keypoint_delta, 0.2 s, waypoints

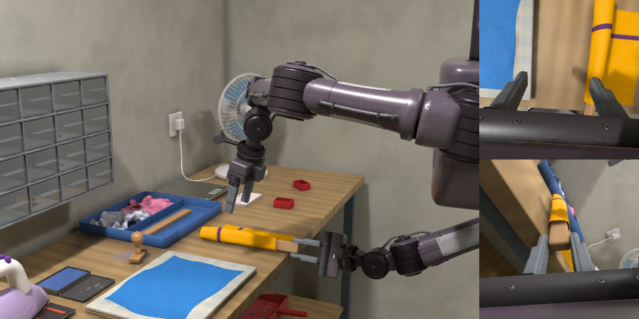R 143 567 1331, -89 0 46, 17 -92 34, 27. L -8 434 1309, -23 97 11, 44 0 90, 81. Base. Camera 1405, 0 24 97, 100 1 0

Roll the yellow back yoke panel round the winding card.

R501500502500493497502510503 L500500499 B500500500
